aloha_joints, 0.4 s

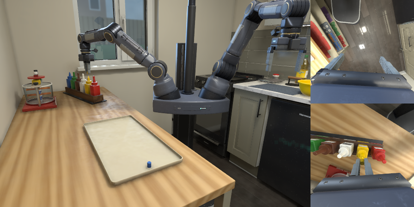R joints 98 31 -39 54 32 85 -99, -161 -705 215, 0 0 -100, 51 86 0, 13. L joints 0 10 -1 86 -20 83 1, 431 308 304, 0 0 -100, 0 100 0, 110. Torso joints 581. Base. Camera 1217 -222 395, -96 0 -29, 0 100 0
[0.007, 0.180, -0.013, 1.508, -0.350, 1.454, 0.021, 1.00, 1.719, 0.543, -0.685, 0.934, 0.561, 1.488, -1.720, 0.11, 0.581, 0.000, 0.000, 0.000]

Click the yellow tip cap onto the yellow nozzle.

[0.007, 0.180, -0.013, 1.508, -0.350, 1.454, 0.021, 1.00, 1.712, 0.545, -0.683, 0.955, 0.560, 1.465, -1.724, 0.00, 0.581, 0.000, 0.000, 0.000]
